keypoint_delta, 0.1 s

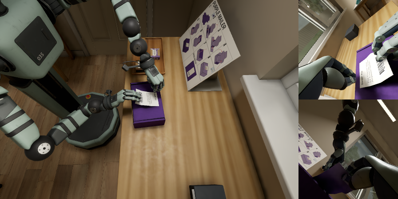R -53 576 326, 95 31 7, 31 -95 3, 0, tips 15 40 101, 19 46 105, 4 48 106, -11 43 102. L 26 575 363, 8 99 -10, -66 13 74, 0, tips 12 -35 104, 18 -43 106, 4 -41 105, -11 -42 102. Base. Camera 1476, 0 88 48, 100 0 0

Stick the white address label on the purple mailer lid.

R495508499500496501500496501t503512494i498486494m500496498r500501500 L499510486500501499500501499t501497499i499503499m500501499r500500500 B500500500
